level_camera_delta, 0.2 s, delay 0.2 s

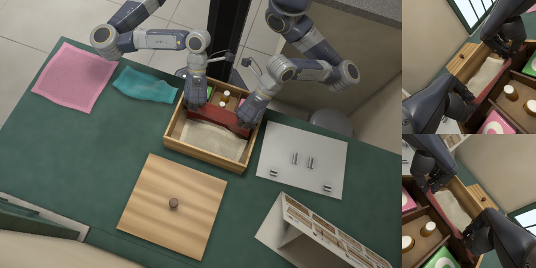R 60 1010 498, 0 100 -1, 1 -1 -100, 0, tips 15 31 124, 21 47 124, 3 46 125, -13 47 122, -28 49 109. L 208 1011 446, 0 100 -1, 64 1 77, 1, tips 17 -31 124, 23 -47 124, 5 -47 126, -13 -47 122, -27 -49 109. Base. Camera 1130, 6 93 36, 100 -7 0

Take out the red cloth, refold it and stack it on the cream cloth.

R492515478495500502499t503526491i498486493m502494496l500500500 L492515478495500501499t502475491i496513494m500508496l500500500 B500500500
